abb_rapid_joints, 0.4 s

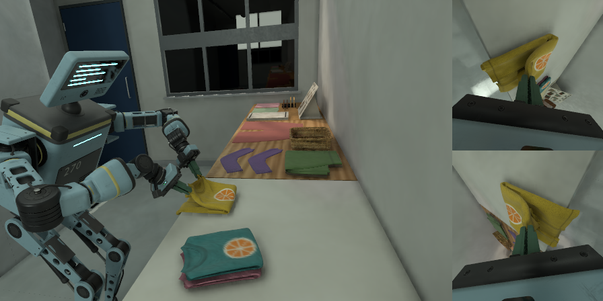R joints 106 37 -83 109 -131 51 -31, 595 -49 86, 57 49 -66, -68 -16 -71, 3. L joints 114 46 -94 112 -127 42 -31, 590 98 88, 57 -49 -66, 68 -17 72, 3. Torso joints 357. Base. Camera 975 -956 556, -22 92 -31, 97 21 -7
T_ROB_R: MoveAbsJ [106.1,37.3,-83.3,109.0,-131.1,51.2,-30.6], vmax, fine, tool0;
T_ROB_R: g_MoveTo 3.1;
T_ROB_L: MoveAbsJ [114.4,45.9,-93.6,112.4,-126.6,42.2,-31.0], vmax, fine, tool0;
T_ROB_L: g_MoveTo 3.1;
Set_torso [357.1];
Set_base [0.0,0.0,0.0];

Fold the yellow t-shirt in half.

T_ROB_R: MoveAbsJ [102.0,39.6,-84.0,112.8,-140.0,47.7,-28.4], vmax, fine, tool0;
T_ROB_R: g_MoveTo 1.2;
T_ROB_L: MoveAbsJ [109.2,48.1,-92.9,115.7,-136.8,39.1,-28.0], vmax, fine, tool0;
T_ROB_L: g_MoveTo 2.3;
Set_base [-0.1,0.0,0.0];
